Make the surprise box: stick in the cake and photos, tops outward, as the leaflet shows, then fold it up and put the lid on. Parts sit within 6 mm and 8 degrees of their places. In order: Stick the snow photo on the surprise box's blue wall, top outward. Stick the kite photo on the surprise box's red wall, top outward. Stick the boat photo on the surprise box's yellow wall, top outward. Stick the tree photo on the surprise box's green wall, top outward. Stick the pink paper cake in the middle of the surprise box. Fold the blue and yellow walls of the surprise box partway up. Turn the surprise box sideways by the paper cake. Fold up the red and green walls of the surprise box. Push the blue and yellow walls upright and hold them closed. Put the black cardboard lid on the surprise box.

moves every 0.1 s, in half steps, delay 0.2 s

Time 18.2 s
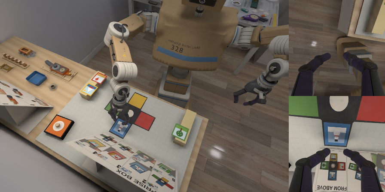C558 R474677326490597479592501462029t500477646i500523647e474602394 L615655338490600500404491526028t500522646i500478647e667580370

R507432605521412510500e470426563 L384528510503488540500
R509436620523398508500e469432570 L377530512505488541500
R509444623523394505500e470444571 L376530510505488541500
R510448624523392502500e476448574 L371530509506488542500
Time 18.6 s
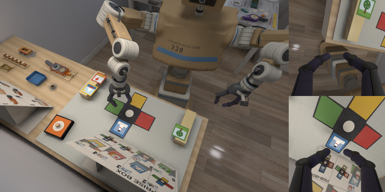C558 R476663346494599487598509520029t500477646i500523647e467586408 L591661340466594501407467517028t500522646i500478647e666588363

R510456613520400500500e488450569 L377530509505488541500
R508464595517414497500e495460559 L390526507505488538500
R505474569511438497500 L404524507505490535500
R505484544508462497500 L418520507505492530500
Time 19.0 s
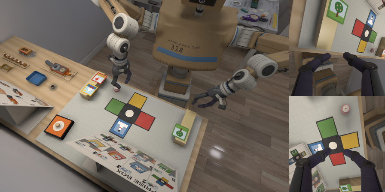C558 R478654369499600496561504579029t500477646i500522647e463576424 L566667342443582502418443508028t500522646i500478647e659599355

R505492521504482499500 L441514504503494523500
R503496508503494500500 L462508502502496516500
L483502503
L496498504500500503500
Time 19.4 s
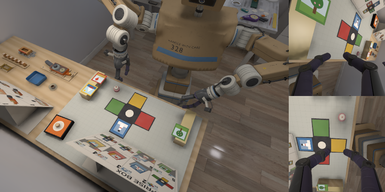C558 R478652374500600499546500589029t500477646i500522647e462574428 L552670342431572502428431502028t500522646i500478647e655607351

L500498503
L501498501
hold
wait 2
L504496501
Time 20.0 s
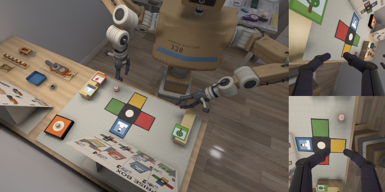C558 R479652375500600500546500589029t500477646i500522647e462574428 L551670343429571502429429502028t500522646i500478647e655608350

hold
hold
hold
B500497497
B500488488
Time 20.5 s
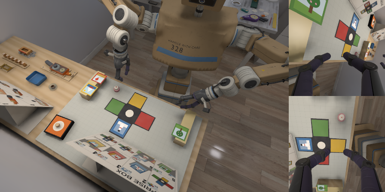C558 R479652375500600500546500589029t500477646i500522647e462574428 L551670342429571502429429502028t500522646i500478647e655608351

B500476476
B499463464
B498452453
B498443444
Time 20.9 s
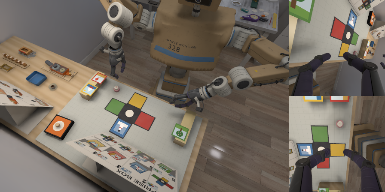C558 R466652383500600500551500586029t500477646i500522647e452574437 L537670346429571507430429506028t500522646i500478647e640608348

B497437437
B497434435
B497434435
B497438439
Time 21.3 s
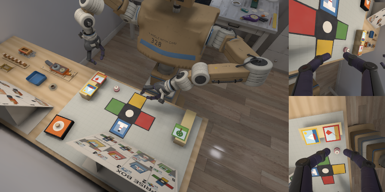C558 R437652407500600500564500577029t500477646i500522647e435574458 L501670360431571517431429517028t500522646i500478647e610608346

B497444445
L506498500 B498452453
B499463464
B499476476
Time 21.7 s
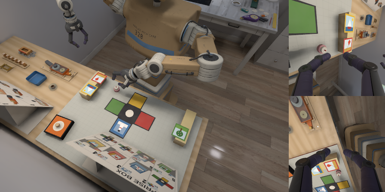C558 R406652444501600500577500564029t500477646i500522647e412574498 L461670385436571529435430530028t500522646i500478647e560608352

B500489489
hold
hold
hold
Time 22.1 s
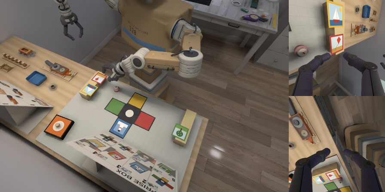C558 R401652452500600500580500560029t500477646i500522647e409574507 L452670392437571532437429532028t500522646i500478647e550609354

hold
hold
hold
hold
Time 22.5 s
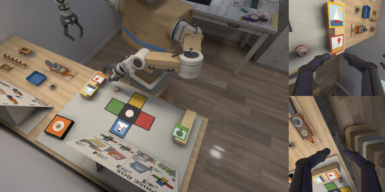C558 R400652452500600500580500560029t500477646i500522647e408574507 L452670392437571532437430532028t500522646i500478647e549608354

L503518503
L500538506500502500500
L490548510
L479546513
